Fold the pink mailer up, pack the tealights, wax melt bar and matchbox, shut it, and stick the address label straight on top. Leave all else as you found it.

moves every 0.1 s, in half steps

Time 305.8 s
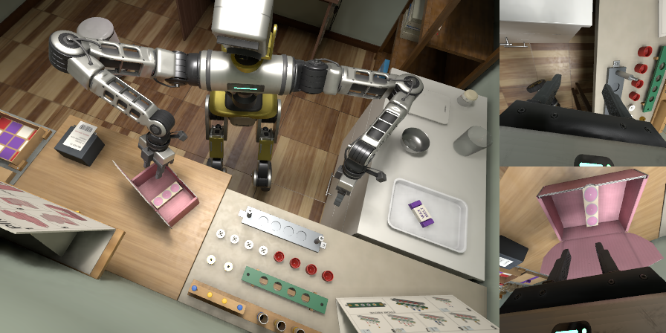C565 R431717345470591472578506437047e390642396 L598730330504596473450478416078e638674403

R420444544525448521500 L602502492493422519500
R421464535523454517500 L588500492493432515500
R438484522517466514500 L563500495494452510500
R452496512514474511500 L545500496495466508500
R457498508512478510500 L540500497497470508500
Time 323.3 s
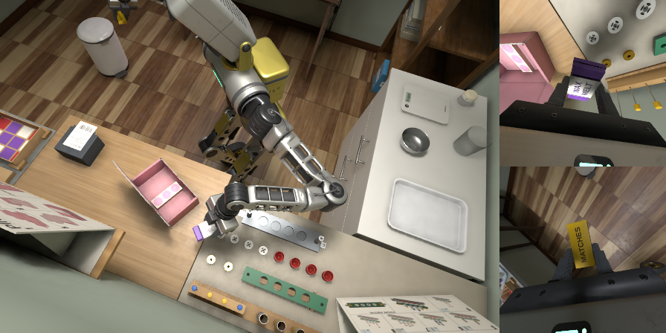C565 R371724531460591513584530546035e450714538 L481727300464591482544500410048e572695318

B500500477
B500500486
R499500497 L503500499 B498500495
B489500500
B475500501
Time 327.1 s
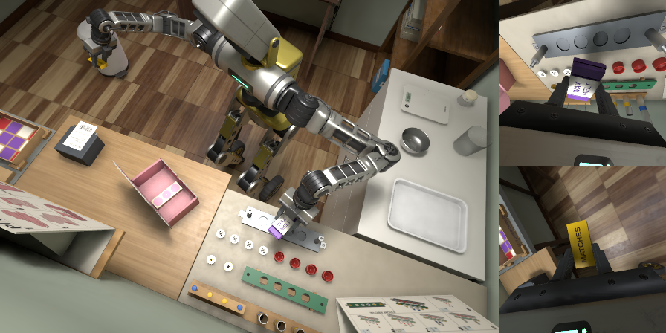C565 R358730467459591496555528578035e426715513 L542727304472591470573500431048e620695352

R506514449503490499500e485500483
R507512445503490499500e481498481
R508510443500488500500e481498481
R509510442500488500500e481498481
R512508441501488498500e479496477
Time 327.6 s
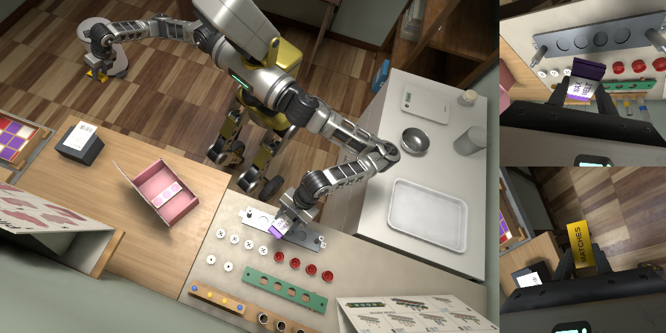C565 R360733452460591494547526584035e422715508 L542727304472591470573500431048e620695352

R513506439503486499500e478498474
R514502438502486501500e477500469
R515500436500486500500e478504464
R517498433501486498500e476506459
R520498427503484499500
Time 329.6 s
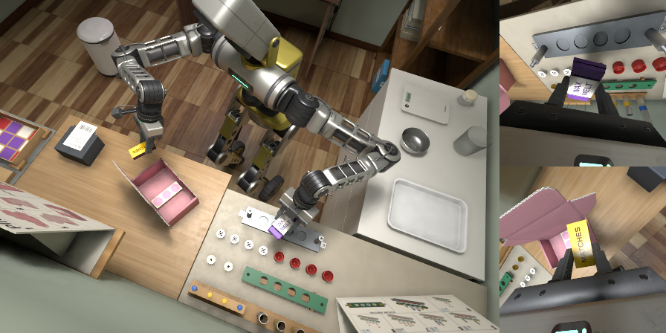C565 R432706358475592469442511581035e407686431 L542727303472591471573500431048e620695352

R630488467502460504500e531410456
R614504480502466504500e531414470
R593518493502472504500e530418483
R566526504502480504500e524424496
R538530510501488503500e520434506
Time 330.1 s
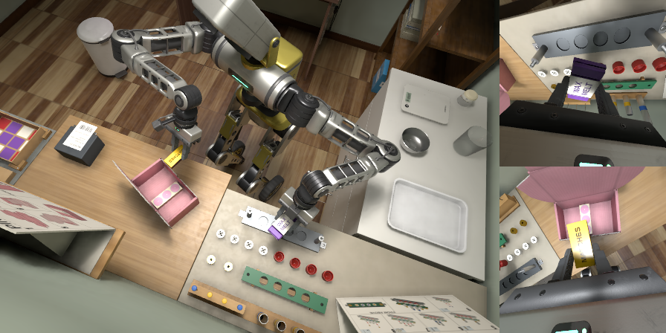C565 R456709355478591466423506564035e416664424 L542727303472591470573500431048e620695352

R516530515501494503500e517440514
R499528516501498503500e516446520
R486524517501500503500e515450521
R478518517501504503500e515454521
R470514517502506504500e512458522
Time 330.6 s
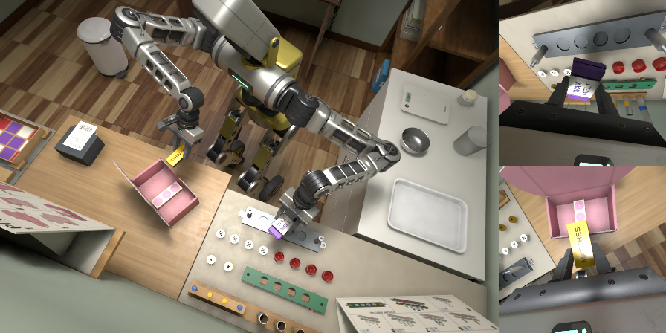C565 R454716360475591466423503564035e420649429 L542727304472591470573500431048e620695352

R469510516503508502500e512464522
R467506515502508501500e509470523
R468504513501508503500e508474521
R473502513501508503500e508478517
R476500511502506501500e508480514
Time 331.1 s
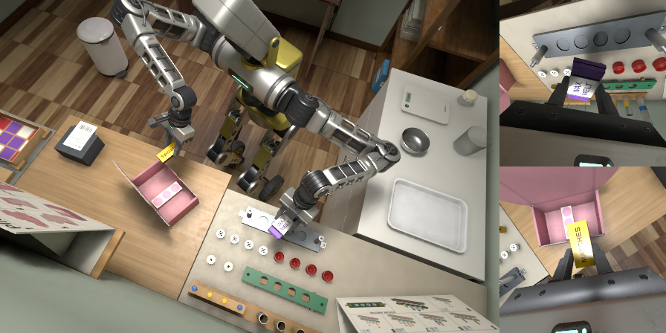C565 R446717363471591470428500570035e423641434 L542727304472591471573500431048e620695352

R480498509502504501500e506484513
R485498505500504500500e504490509
R491498504e503494507
Re501498503
hold
hold
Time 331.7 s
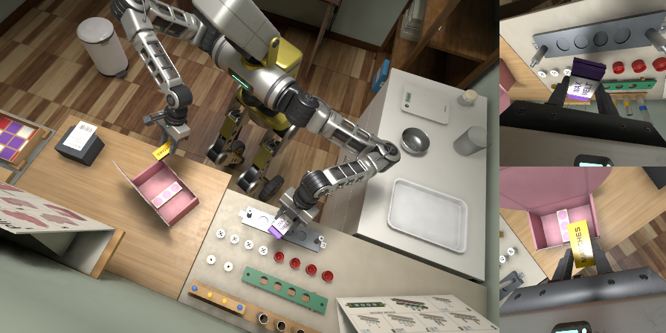C565 R443717364470591470430500571035e423639436 L542727304472591471573500431048e620695352

hold
R508516462 L471500508
R513530423 L441500515500502500500
R516538404 L427504515
R517536406499500502500 L428502516
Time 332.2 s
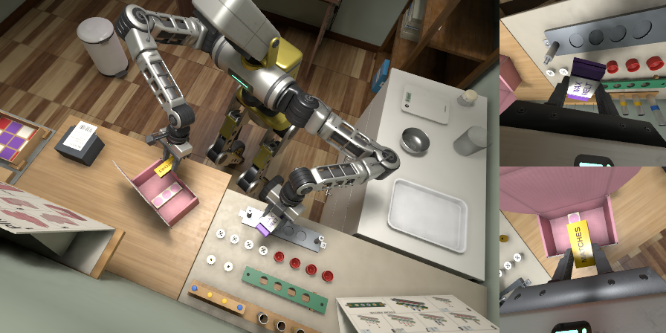C565 R446723349470591471430500571035e427644424 L531728306472592471572500431048e615691344

R518536409 L430500517
R515540410 L428500516499502502500
R510554421 L428502516
R506570438 L430502517500502500500
R499584461e521556459 L430500517
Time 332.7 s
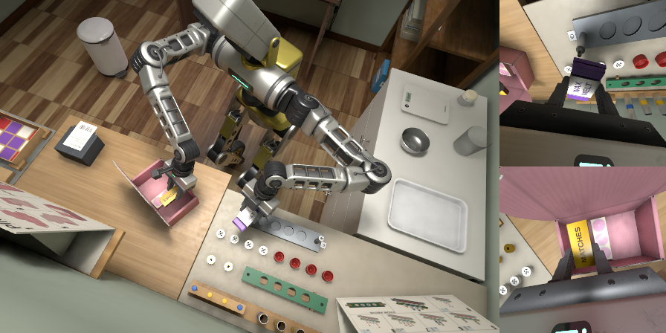C565 R449738329470591471430500571035e436658406 L512728310472591471571499430048e601683329

R496594481e512556470 L428500516502502501500
R495600492e497570479 L428500516e432470461
R498594496e490580486 L434502517500502500500e433468467
R497562498e490560494 L458500511e458480480
R498526499e491534499
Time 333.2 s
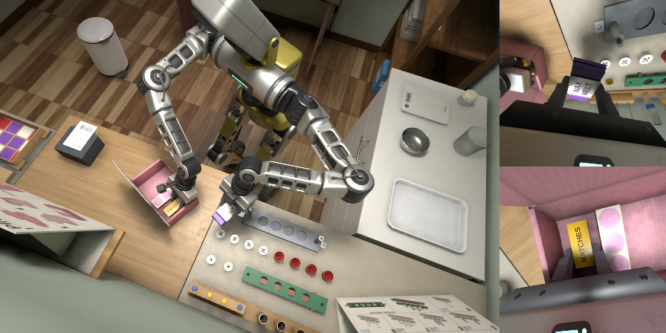C565 R448759327470591470430500571035e436676401 L497728314472592472570500429048e584676320

Re494512501
R500502500
hold
hold
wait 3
R500502500500500500508
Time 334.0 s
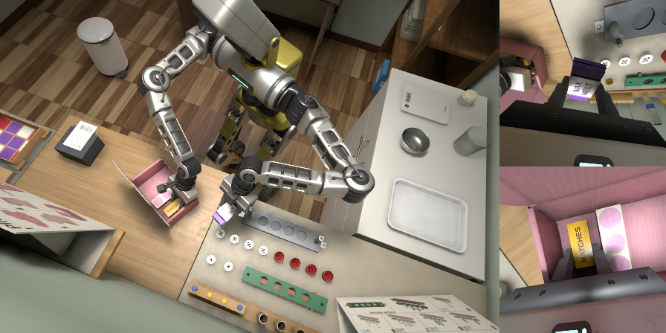C565 R448759327470590470430500571035e436677401 L497728314471591471570500429048e584676320

hold
hold
L500498500
hold
hold
R500492500
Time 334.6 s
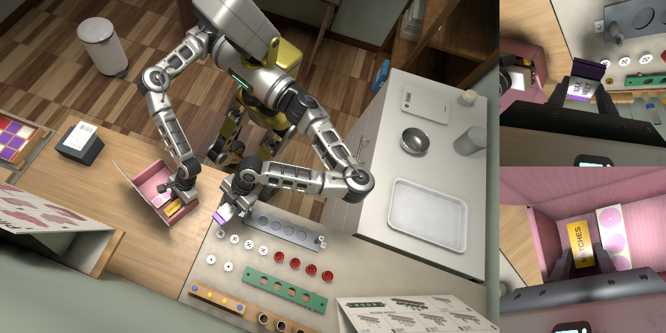C565 R448759327470590470430500571043e436677401 L497728314471591471570500429048e584676320

R500482500
R500456500
R502424504
R501402510 L500500500
R499400521
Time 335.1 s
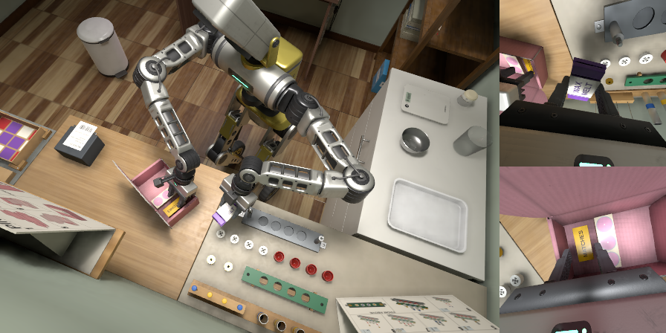C565 R448744328470590470430500571043e434668404 L497728314471591471570500429048e584676320

R489418540503500499500 L479500510
R478446569505500496500 L440502531
R466472590506500494500 L409504546
R462488597506500494500 L401504551
R463496600506500494500e448476581 L404504550e383480490
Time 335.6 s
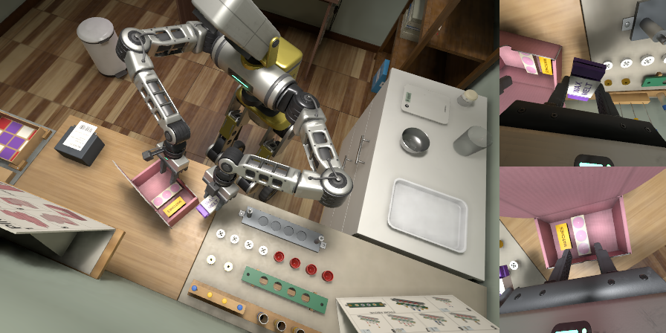C565 R442731346472592473429500571043e422657420 L481729322472592471570499429048e564672315

R464500601507500493500e452480583 L404504550e386482501
R463500602507500493500 L401504551e386490508
R462498601506500494500 L402504549e389492517
R463500600508498495500 L404504550
R463498600508498495500 L404502550
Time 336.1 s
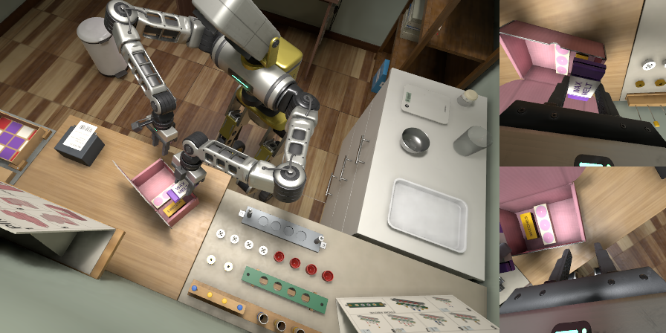C565 R432730373478595477429500570043e410654444 L455730335472592471570499429048e533669318

R462498601508500495500 L404504550
R464498601506500494500 L405504549
R464498601507500493500e489520614 L413518544
R463498600507500493500e500524616 L426542534
R472500577 L451544521
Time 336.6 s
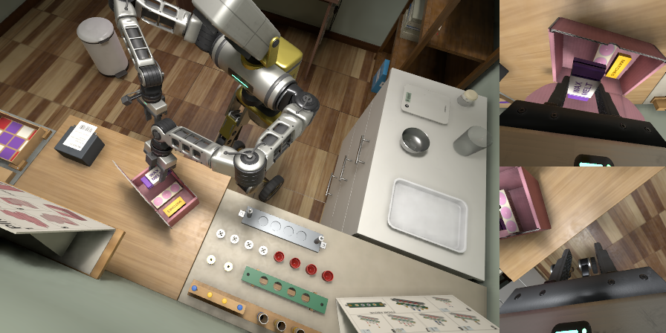C565 R422729400483597482428501570043e405659475 L431735347472592471571499429048e509673329

R488500537503500499500 L479524508
R497500508
hold
hold
hold
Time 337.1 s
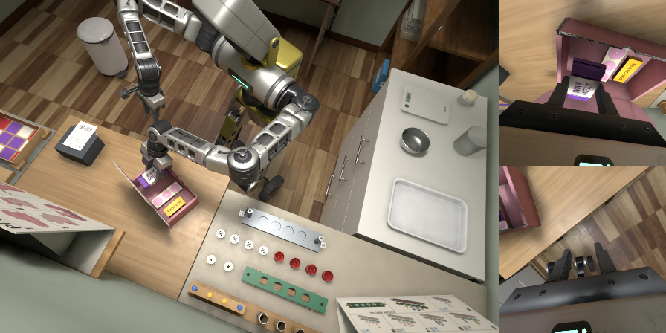C565 R420730405484597483428500570043e406661480 L428738348471591471570500429048e507675331

hold
hold
L499526502
L498552503
L499566502
L498562499
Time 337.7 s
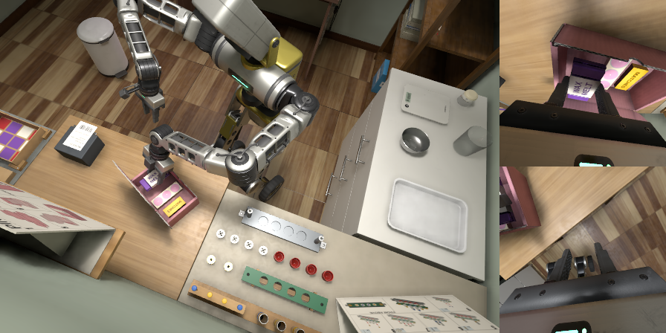C565 R420730404484597483428500570043e406661480 L428747348472591471570500429048e506680331

L500562500e492530505
L500558500e495524504
R500500500 L498540499
L498520499
L498506499
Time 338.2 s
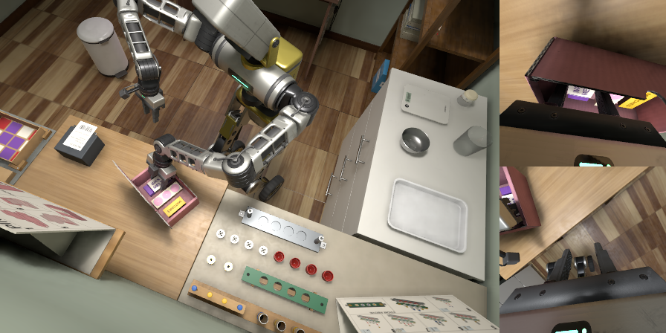C565 R420730404484597483428500570043e406661480 L427759348472591471570500429048e504686333

hold
hold
R500500500501500498497 L501500498500500500510
L501500498500500500508
L500500500
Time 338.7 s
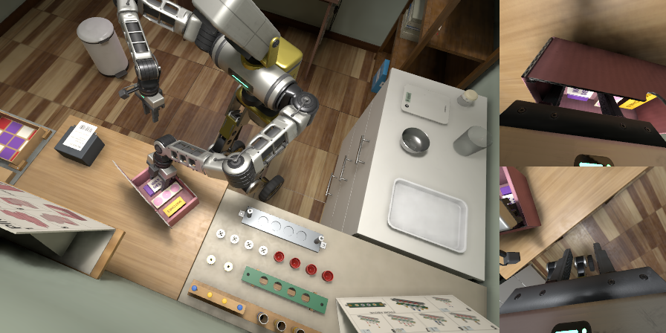C565 R420729404484597484428500570040e406661480 L428759348471591471570500429055e504686332

hold
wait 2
L500494500
L500482500
L500456500
L503422502
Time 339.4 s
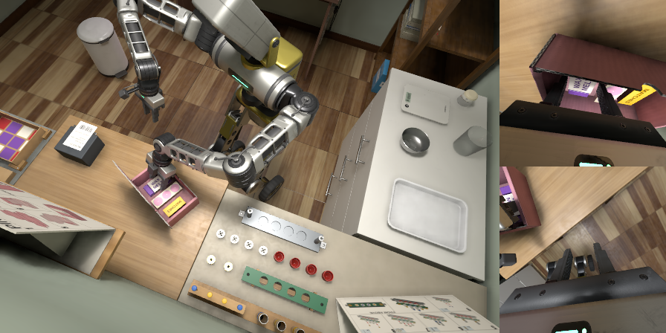C565 R420730404484597484428500570040e406661480 L427755348471591471570500429056e505684332

L507400500500502500500
L515396495501508498500
R496490483499514497500 L528408482500522496500
R489472458500538493500 L546422465499540490500
R486458436501558487500 L561438449501554487500
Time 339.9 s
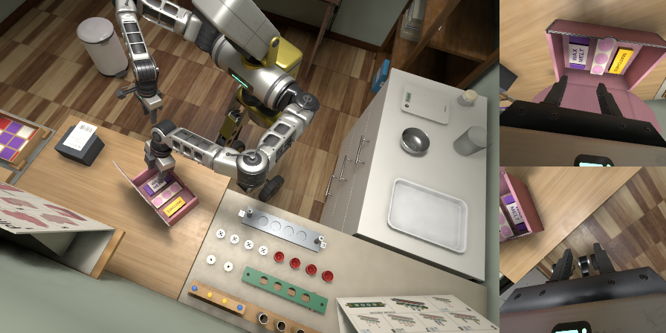C565 R419727401485598486438502578040e406658475 L434730344470592476558498418056e515671326

R486454429501564484500 L569452440501560487500
R484454428500564486500e513466428 L572460439500562486500
R485454431500564486500 L572460439500562486500
R483454430500564486500 L573458437500562486500
R481458429500564486500 L574460436500564486500
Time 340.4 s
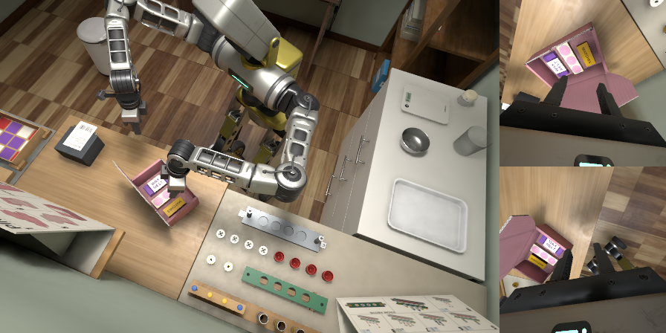C565 R415715382493600493493506600040e409651456 L453718328473596493505494400056e538669317

R479466425500564486500 L570460435501564484500
R475478425500564486500 L561460430501562484500
R470488424500562486500 L525468431500562486500e491488504
R470496424500562486500 L472484437500560486500
R470502428500556488500 L434496451499554487500
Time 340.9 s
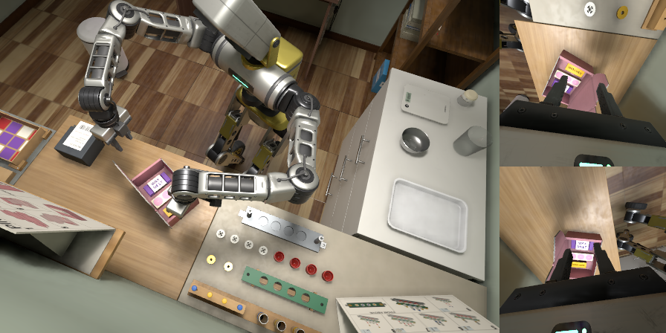C565 R409709362504600495550502586040e414652436 L462709310486599506450498413056e540668316

R470506436501542491500 L425506464499542490500
R473504442499532494500 L430506472500534493500
R480502457498522496500 L448506481499524494500
R490502479 L472504492
hold
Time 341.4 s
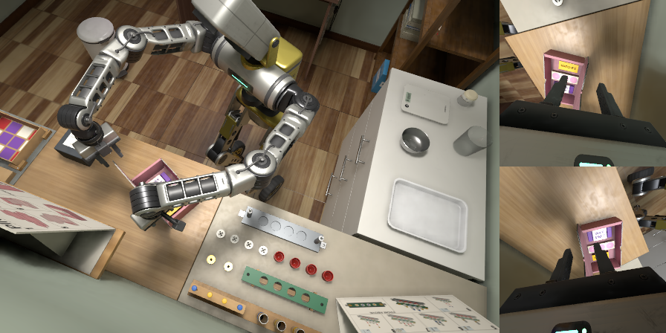C565 R403710349509599494571498570040e419659421 L447710304494599510429503430056e516669326

hold
hold
hold
hold
hold
R503530499499500502490 L498532503499500502475
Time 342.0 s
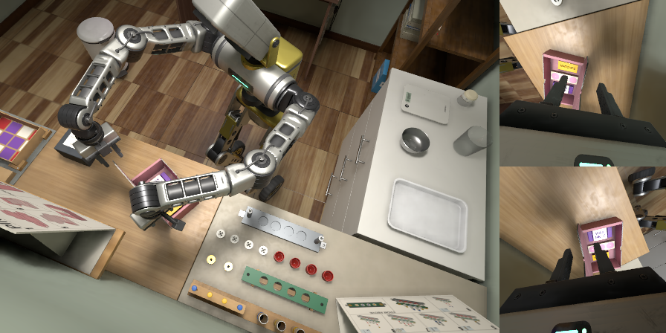C565 R403710349508599493571499570040e419659422 L447710304494599509429502430053e516669326

R507562497e490514505 L497562508
R505572496e492518502 L497572508499500502500
R505558496 L497558505
R504534498 L498534503
hold
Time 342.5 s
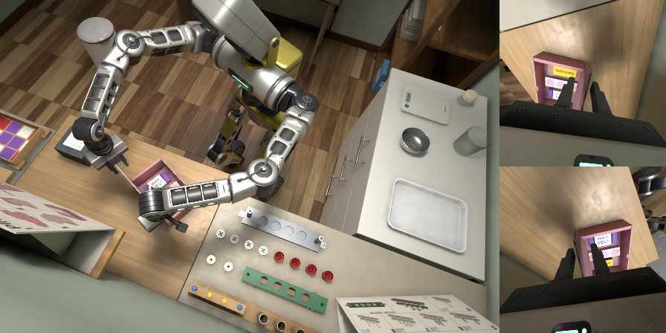C565 R405724348508599493571499570030e417663422 L447724305493599508429501430031e519675323

L500500500
hold
R500500500500500500470 L500500500500500500470
hold
hold
hold
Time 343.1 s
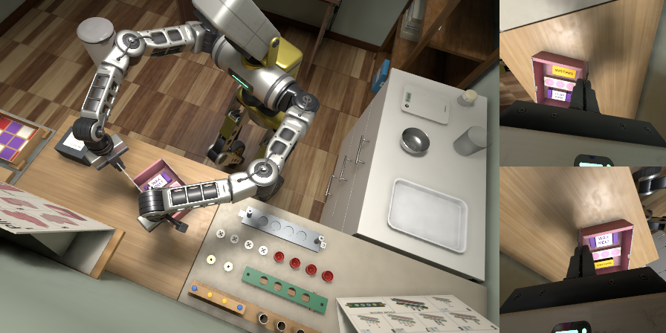C565 R405724348507599493571500570002e417663422 L447724305493599508429500430002e519675323

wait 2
R500500500500504500500 L500500500500496500500
R503500502500524500500 L502500504500478500500
R507500507499546502500 L506500506498456499500
R510500506499558502500 L508500510498442499500
R511500505500564500500 L507500512500436500500
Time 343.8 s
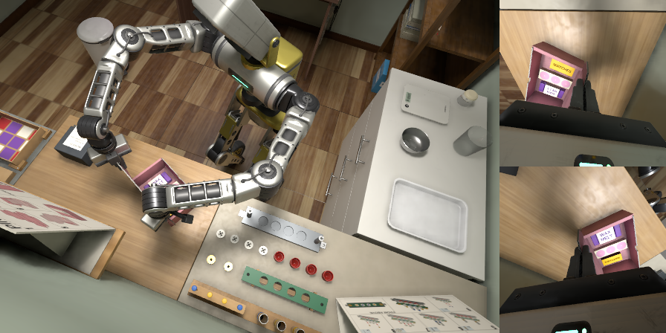C565 R406724349505599491588500548002e417660425 L448724307491599505450500413002e523675321

R512500503500566500500 L504500512500432500500
R512500503500566500500 L503500514500432500500
R513500501500568500500 L500500514501434498500
R514500500500568500500e507486500 L500500514501434498500
R514500500499566502500e507488500 L500500514500432500500
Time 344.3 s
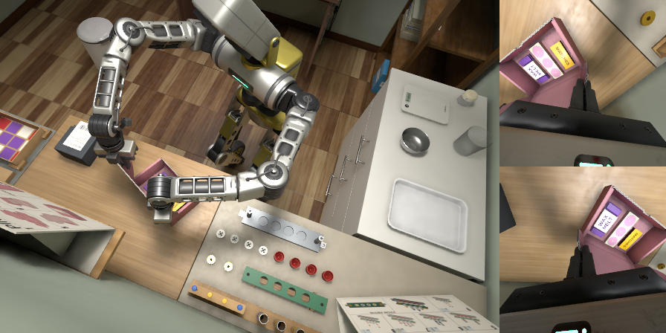C565 R409724350499599490599500488002e418655426 L448724310489599499509500400002e526673320

R515500498496566502500e503492502 L499500516499432502500
R515500498493566503500e506488502 L499500516497434505500
R515502498492566505500e506488502 L499502516496434507500e506482502
R515502498488564507500e505488503 L499502516496438510500
R514504500486558508500e507484504 L499504516494444513500
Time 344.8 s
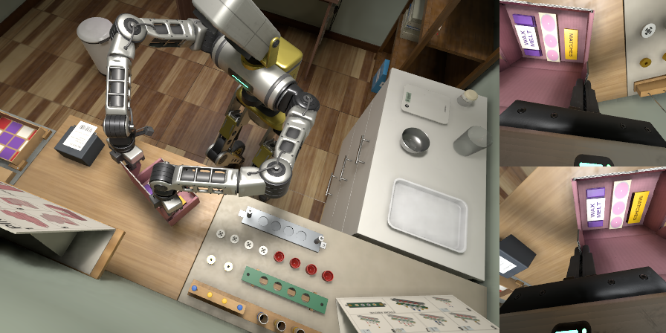C565 R414725349488598487576501435002e419652426 L448725314487598488564499423002e528669320

R516508505481540514500e502480515 L505508518488460519500
R517512514474522522500e492482528 L514510519481476526500
R521516518470510528500e488488530 L520516520473490531500
R520520520470504533500e487498525 L520520520471496531500
R519524522467500536500e486512515 L521524518467500533500
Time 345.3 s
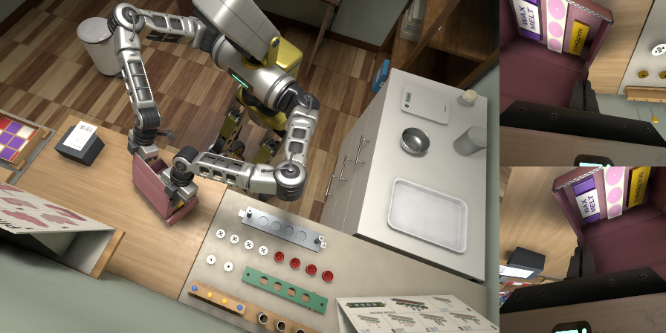C565 R419728353465588468562496422002e418649432 L452728319467588466577504437002e538668317

R518528521466498538500e488522500 L521528518464502534500
R516532520466498538500e486540484 L521532516464502534500
R514532516466498538500e489554469 L519534515464502534500
R511532512470498536500 L514534511466502531500
R508528510473498531500 L511530509469502526500e473520502
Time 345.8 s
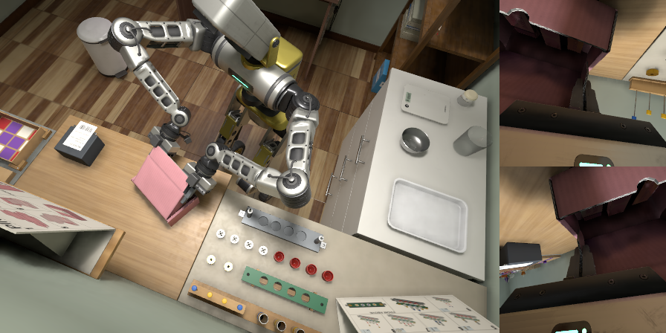C565 R423736358441558443566494425002e415659428 L457736324442557442574506433002e541677315

R504518505484500518500 L506518506483502515500e471496508
L502508501494500506500e481492507
L498502499
R498500499500500500500
hold
hold
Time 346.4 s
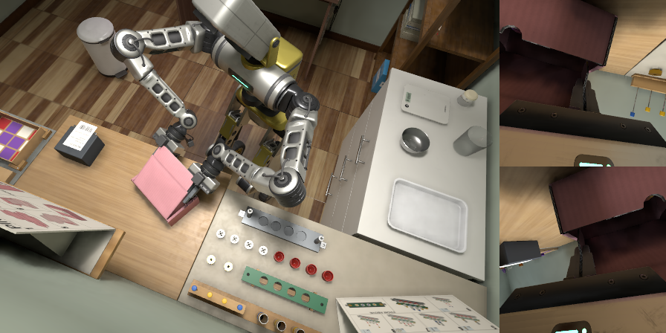C565 R424738358437548439567494426002e416663424 L457738324438548438573506432002e537676316

L498502499501500498528
hold
hold
hold
L500498500
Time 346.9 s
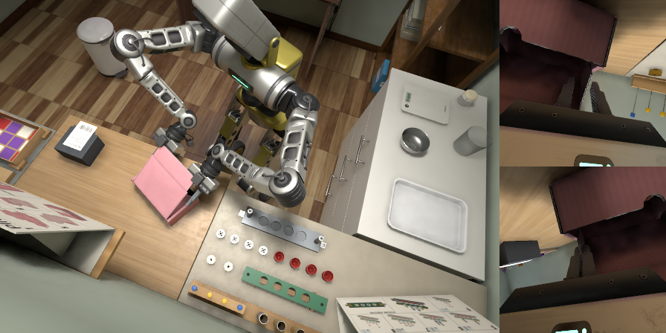C565 R424738358437548439567494426002e416663424 L457738324438549438573506432030e537676316

hold
L503498502
L515488514
L528478527
L533472533
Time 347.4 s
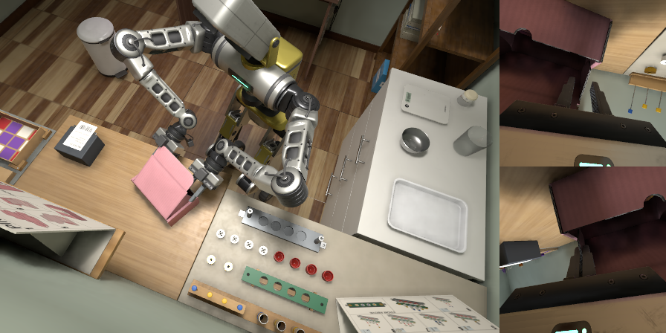C565 R424738358437548439567494426002e416663424 L461735328438549438573506432030e538675315

L535472527
L545476493e548480495
L548476457502500501500e587476494
L525470445514504500500
L495464452528510497500e604482505
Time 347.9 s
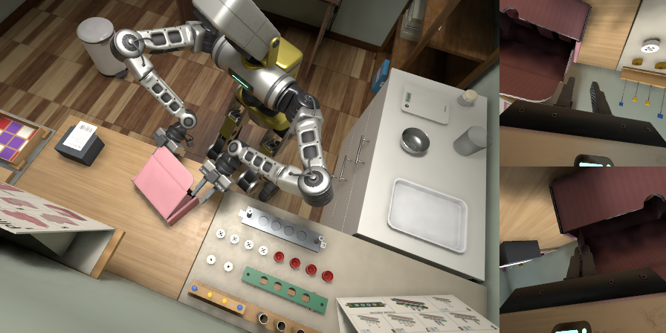C565 R424738358437548439567494426002e416663424 L470728322437553443571510431030e555669315

R500500500 L475462461540514497500e587492508
L467468470546516498500
L458484480550516499500
L453506489550518499500
L451522495550518499500
